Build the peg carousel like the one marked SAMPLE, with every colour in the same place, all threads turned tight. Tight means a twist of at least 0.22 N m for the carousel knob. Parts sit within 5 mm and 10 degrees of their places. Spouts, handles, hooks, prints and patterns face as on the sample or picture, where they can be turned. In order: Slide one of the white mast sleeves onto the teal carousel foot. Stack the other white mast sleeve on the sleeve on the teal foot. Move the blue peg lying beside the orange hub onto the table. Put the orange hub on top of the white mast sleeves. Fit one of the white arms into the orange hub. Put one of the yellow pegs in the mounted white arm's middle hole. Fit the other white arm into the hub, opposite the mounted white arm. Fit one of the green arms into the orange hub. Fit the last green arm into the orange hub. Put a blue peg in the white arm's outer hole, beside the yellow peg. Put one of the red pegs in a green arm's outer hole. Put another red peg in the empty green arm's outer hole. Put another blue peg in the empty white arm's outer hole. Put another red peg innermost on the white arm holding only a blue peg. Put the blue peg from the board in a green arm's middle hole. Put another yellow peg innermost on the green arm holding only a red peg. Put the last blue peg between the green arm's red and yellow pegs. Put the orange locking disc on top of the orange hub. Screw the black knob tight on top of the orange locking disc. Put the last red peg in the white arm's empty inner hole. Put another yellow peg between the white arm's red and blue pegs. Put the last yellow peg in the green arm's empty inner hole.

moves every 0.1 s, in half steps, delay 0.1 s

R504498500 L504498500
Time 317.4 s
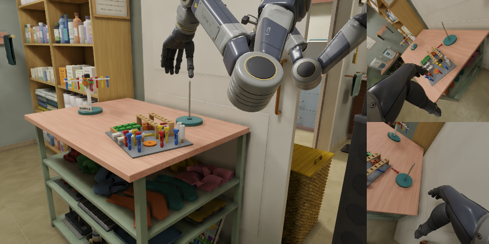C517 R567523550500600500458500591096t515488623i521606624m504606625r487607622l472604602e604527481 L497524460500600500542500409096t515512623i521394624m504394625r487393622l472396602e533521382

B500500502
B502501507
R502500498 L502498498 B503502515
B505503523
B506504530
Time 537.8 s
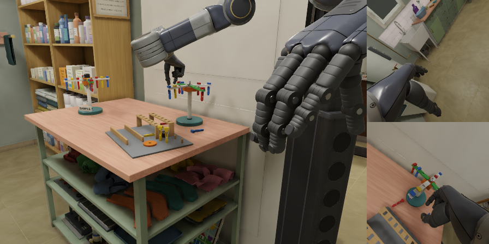C517 R484547563493600506564499577012t515528625i516565625m506543574r490540566l478539559e472507464 L531523317500600500596500527096t515512623i521394624m504394625r487393622l472396602e614521339

R481552419496480496500e549528418
R481558423496480496500e554526426
R484562426496480496500e558526434
R484566428496482496500e562524440
R484568428498482496500e564520446
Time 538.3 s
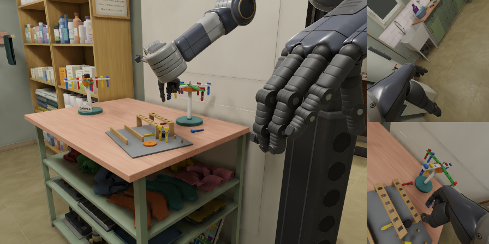C517 R479563541496600503548499588012t515528625i516565625m506543574r490540566l478539559e486515442 L531524317500600500596500527096t515512623i521394624m504394625r487393622l472396602e614521339

R484564432498482496500
R484560436496484496500
R488548450498488496500
R491532466498492498500
R495518482498494498500
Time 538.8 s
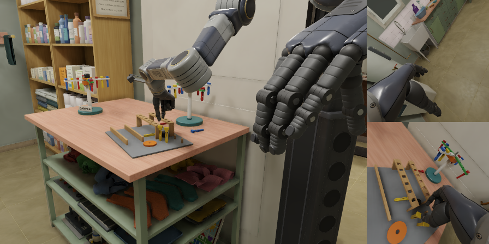C517 R474579523500600501534499594012t515528625i516565625m506543574r490540566l478539559e504520429 L531524317500600500596500527096t515512623i521394624m504394625r487393622l472396602e614521339

hold
R502502502
hold
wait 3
R500500504
hold
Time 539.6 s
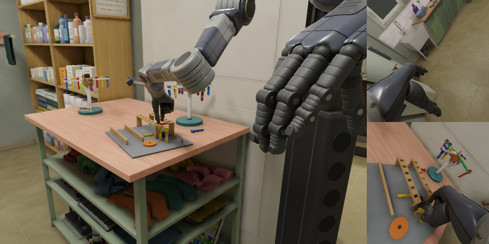C517 R474580523500600501533499594012t515528625i516565625m506543574r490540566l478539559e504520429 L531524317500600500596500527096t515512623i521394624m504394625r487393622l472396602e614521339

hold
R500500502
hold
R502502502
R502512502500502502500
R500524500498504502500
R500528500
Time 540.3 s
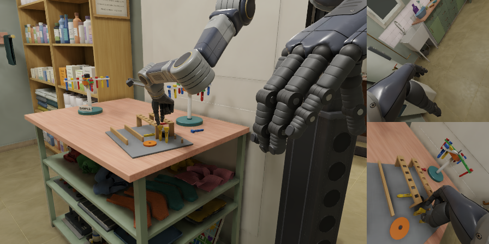C517 R474583522500600500534500594012t515528625i516565625m506543574r490540566l478539559e504521430 L531524317500600500596500527096t515512623i521394624m504394625r487393622l472396602e614521339

R500526502500502500500
R500516502500502500500
hold
hold
Rt500505500i500498501
R502500502t500506500i500497501
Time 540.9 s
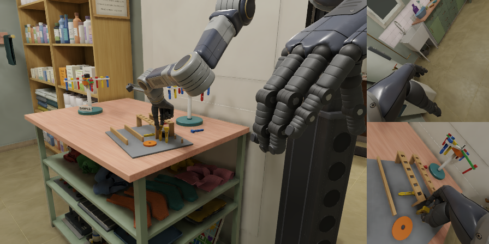C517 R473586522500600500535500594012t515528625i516565625m506543574r490540566l478539559e504522431 L531524317500600500596500527096t515512623i521394624m504394625r487393622l472396602e614521339

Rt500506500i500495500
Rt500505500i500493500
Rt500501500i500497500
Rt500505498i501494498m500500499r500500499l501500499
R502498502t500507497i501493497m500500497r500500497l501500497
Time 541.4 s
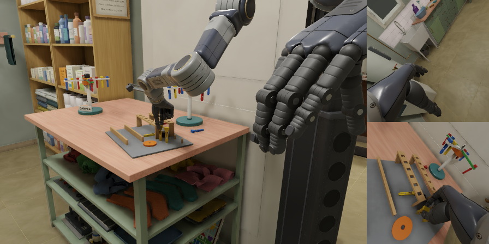C517 R473586522500600500535500594003t515534625i515560626m506543574r490540566l478539559e504522431 L531524317500600500596500527096t515512623i521394624m504394625r487393622l472396602e614521339

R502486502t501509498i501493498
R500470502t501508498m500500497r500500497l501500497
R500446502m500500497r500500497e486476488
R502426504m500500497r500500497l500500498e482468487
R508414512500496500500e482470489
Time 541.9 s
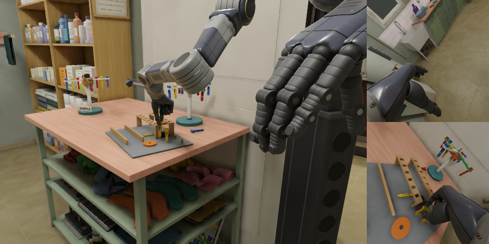C517 R473577522499600500535500594002t515535624i516560626m506544570r490540561l479539555e502518429 L531524317500600500596500527096t515512623i521394624m504394625r487393622l472396602e614521339

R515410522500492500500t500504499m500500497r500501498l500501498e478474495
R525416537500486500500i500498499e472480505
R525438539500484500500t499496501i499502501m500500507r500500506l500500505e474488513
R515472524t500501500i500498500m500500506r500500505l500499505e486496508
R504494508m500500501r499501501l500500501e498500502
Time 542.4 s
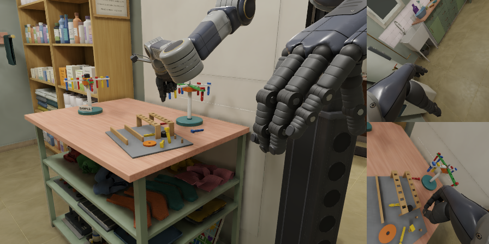C517 R478557529499600500526500597000t515539623i516555625m507543571r490540563l479539556e496513430 L531524317500600500596500527096t515512623i521394624m504394625r487393622l472396602e614521339

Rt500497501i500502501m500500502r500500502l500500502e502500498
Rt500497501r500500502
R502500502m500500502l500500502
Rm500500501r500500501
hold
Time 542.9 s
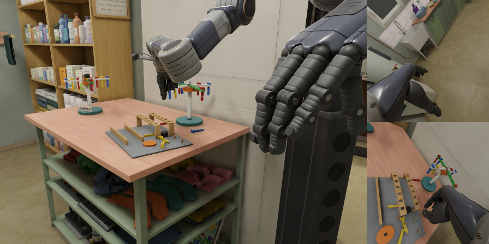C517 R478556529500600500526500597000t515538624i516556626m507543574r490540565l478539559e496513430 L531524317500600500596500527096t515512623i521394624m504394625r487393622l472396602e614521340

R502502502t500495501i499505500
R502506498500504502500t500491500i499509499
R502512492502510502500i499508500
R502518486506518504500
R501524480508526506500
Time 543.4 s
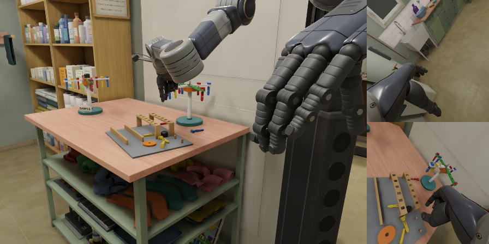C517 R478559528498600503533498594010t515529624i515565626m507543574r490540566l478539559e499514428 L531524317500600500596500527096t515512623i521394624m504394625r487393622l472396602e614521340

R503530476508530506500
R503532476508532506500
R501532476508534508500
R501532476508534508500
R501532476508534506500
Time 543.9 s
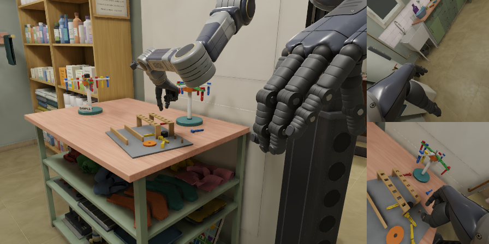C517 R478567521494599513560494580011t515529624i515565626m507543574r490540566l478539559e505516425 L531524317500600500596500527096t515512623i521394624m504394625r487393622l472396602e614521340

R501532476508534506500
R501532476508534508500e498498500
R501532476508534508500
R499530476508534508500
R501530478508534508500
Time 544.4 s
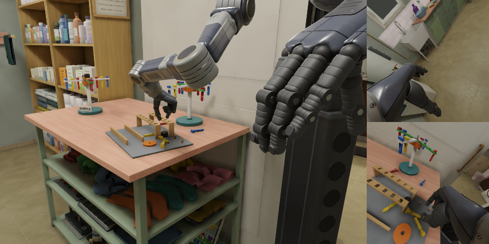C517 R478576514493597523583492556011t515529624i515565626m507543574r490540566l478539559e506517425 L531524317500600500596500527096t515512623i521394624m504394625r487393622l472396602e614521340

R501532478508534508500
R501532476508534508500
R499532476506534508500
R499532476506534508500
R499532476508532506500e482496509
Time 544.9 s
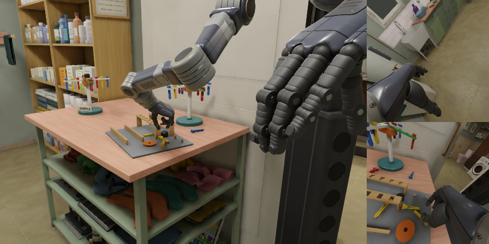C517 R478585507496594533597495526011t515529624i515565626m507543574r490540566l478539559e504518428 L531524317500600500596500527096t515512623i521394624m504394625r487393622l472396602e614521340

R501532474508532506500
R501530476508532508500
R499528480506528506500
R500520486504520504500
R500512492502512504500
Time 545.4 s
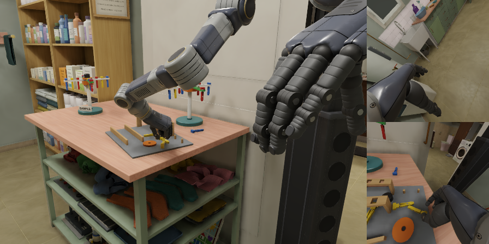C517 R477592501501592540600499499011t515529624i515565626m507543574r490540566l478539559e500518430 L531524317500600500596500527096t515512623i521394624m504394625r487393622l472396602e614521339

R502506498
hold
hold
R500502502
R500512502
R500524502
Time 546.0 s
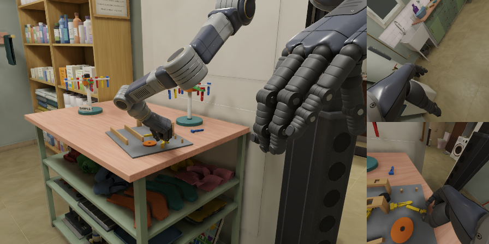C517 R477593500501591540600500497011t515529624i515565626m507543574r490540566l478539559e500518431 L531524317500600500596500527096t515512623i521394624m504394625r487393622l472396602e614521340

R500530502
R500528504
R500516502
hold
R502500502
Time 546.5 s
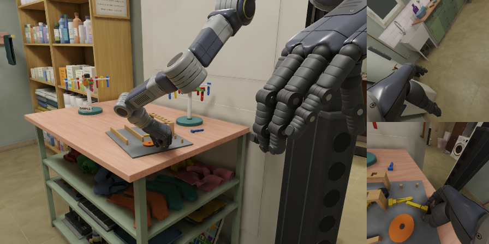C517 R477600500501591540600500497011t515529624i515565626m507543574r490540566l478539559e500521433 L531524317500600500596500527096t515512623i521394624m504394625r487393622l472396602e614521339

hold
Rt500504500i501495500
Rt500505500i501494500
Ri500494500
Rt500504500i500495500
Rt500499500i500498499
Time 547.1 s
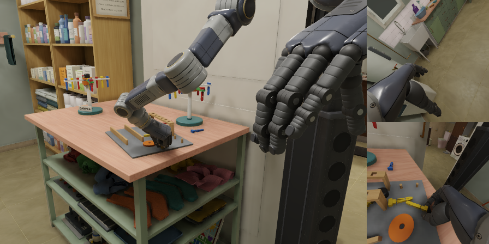C517 R477600500501591540600500497004t515533624i516560626m507543574r490540566l478539559e500521433 L531524317500600500596500527096t515512623i521394624m504394625r487393622l472396602e614521339

Rt500503499i501494498m500500499r500500499
R500498502t500506498i501493497m500500497r500500497l501500497
R500486502t501507498i501494498e496490494
R502470504500498500500m500500497r500500497e498484486
R507452516496490496500m500500497r500500497l500500498e499482484
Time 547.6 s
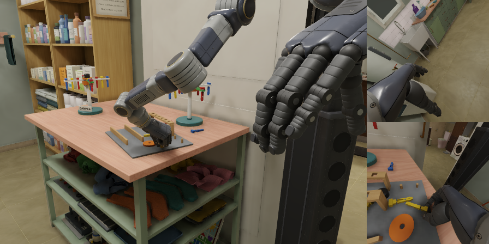C517 R477598500501591540600500497003t515533624i516557625m507544572r490540563l479539557e499520433 L531524317500600500596500527096t515512623i521394624m504394625r487393622l472396602e614521339

R513440530490484492500m500500497r500500497l500500498
R517438539484478491500
R517442545482474489500m500500497r500501498l500501498
R518446547482472489500
R518448547482470489500e484486503
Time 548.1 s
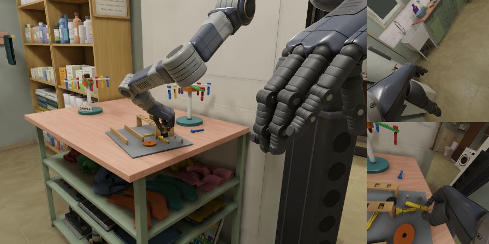C517 R480584508501595530599494514003t515533624i516557625m507544568r490540560l479540554e499516430 L531524317500600500596500527096t515512623i521394624m504394625r487393622l472396602e614521339

R518448547482470487500m500501498r499501499l500501499
R517448545482472487500
R517448545482472489500
R517448545480470489500
R517450545480470489500e469482517
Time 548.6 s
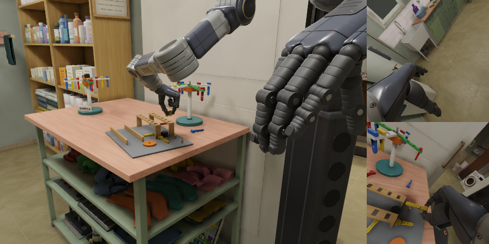C517 R485569519506599513590489542003t515533624i516557625m507545565r490541558l478541553e493512432 L531524317500600500596500527096t515512623i521394624m504394625r487393622l472396602e614521339

R515450546482472489500e467480521
R515448546482472487500e467480523
R517448545482470487500e467480527
R517452545482470487500e467482529
R518454547484470487500e467480531
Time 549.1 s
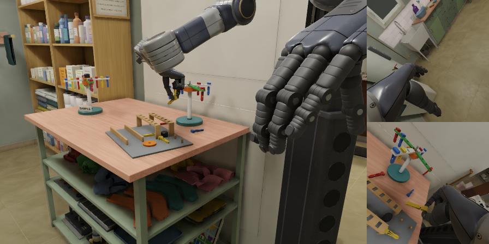C517 R490553532517598496572490569003t515533624i516557625m507545565r490542558l478541553e482506440 L531524317500600500596500527096t515512623i521394624m504394625r487393622l472396602e614521340

R518456547485470484500e469482533
R518460547487470482500e475486533
R518466547489472482500e479490531
R517472545491472482500e483494529
R517478545493470480500e489502522
